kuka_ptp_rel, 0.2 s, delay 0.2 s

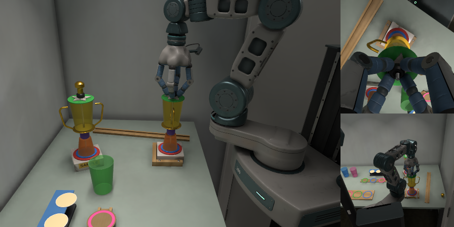R joints 47 -1 -27 128 0 79 -107, 311 -269 267, 0 0 -100, 49 87 0, 21, tips 0 -20 157, 20 0 157, 0 20 157, -20 0 157. Torso joints 588. Base. Camera 578 499 553, -29 -86 -41, -95 30 5

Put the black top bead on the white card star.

GRIP(35.6)
SET_thumb({thumb_x 0.0, thumb_y -7.3, thumb_z 0.2})
SET_index({index_x 7.4, index_y 0.0, index_z 0.3})
SET_middle({middle_x 0.0, middle_y 7.9, middle_z 0.3})
SET_ring({ring_x -7.4, ring_y 0.0, ring_z 0.3})
